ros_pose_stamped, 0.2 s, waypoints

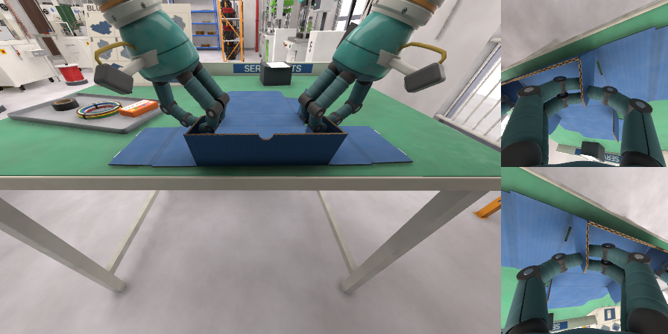R 459 -116 63, 14 28 -95, -47 86 19, 1, tips 0 -11 129, 12 8 132, -12 7 132. L 454 78 65, 16 -28 -95, 42 89 -18, 2, tips 0 11 129, 12 -8 131, -12 -7 132. Base. Head 0 40. Camera 192 0 196, 77 0 -64, 0 -100 0
right_pose: {position: {x: 0.4591, y: -0.1162, z: 0.0631}, orientation: {x: -0.231, y: 0.960, z: 0.122, w: 0.103}}
right_gripper: {position: 0.0012}
right_thumb: {thumb_x: 0.0000, thumb_y: -0.0108, thumb_z: 0.1291}
right_index: {index_x: 0.0115, index_y: 0.0077, index_z: 0.1315}
right_middle: {middle_x: -0.0115, middle_y: 0.0074, middle_z: 0.1317}
left_pose: {position: {x: 0.4539, y: 0.0776, z: 0.0646}, orientation: {x: 0.206, y: 0.965, z: -0.119, w: 0.111}}
left_gripper: {position: 0.0016}
left_thumb: {thumb_x: 0.0000, thumb_y: 0.0110, thumb_z: 0.1293}
left_index: {index_x: 0.0115, index_y: -0.0084, index_z: 0.1314}
left_middle: {middle_x: -0.0115, middle_y: -0.0071, middle_z: 0.1316}
base: {forward: 0.0000, left: 0.0000, turn_left: 0.000}
head: {pan: 0.002, tilt: 0.697}

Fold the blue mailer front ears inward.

right_pose: {position: {x: 0.4615, y: -0.1214, z: 0.0642}, orientation: {x: -0.177, y: 0.971, z: 0.115, w: 0.114}}
right_gripper: {position: 0.0079}
right_thumb: {thumb_x: 0.0000, thumb_y: -0.0148, thumb_z: 0.1291}
right_index: {index_x: 0.0115, index_y: 0.0117, index_z: 0.1315}
right_middle: {middle_x: -0.0115, middle_y: 0.0114, middle_z: 0.1317}
left_pose: {position: {x: 0.4553, y: 0.0828, z: 0.0656}, orientation: {x: 0.151, y: 0.975, z: -0.112, w: 0.122}}
left_gripper: {position: 0.0083}
left_thumb: {thumb_x: 0.0000, thumb_y: 0.0150, thumb_z: 0.1293}
left_index: {index_x: 0.0115, index_y: -0.0125, index_z: 0.1314}
left_middle: {middle_x: -0.0115, middle_y: -0.0111, middle_z: 0.1316}
base: {forward: 0.0002, left: -0.0001, turn_left: 0.000}
head: {pan: 0.004, tilt: 0.697}
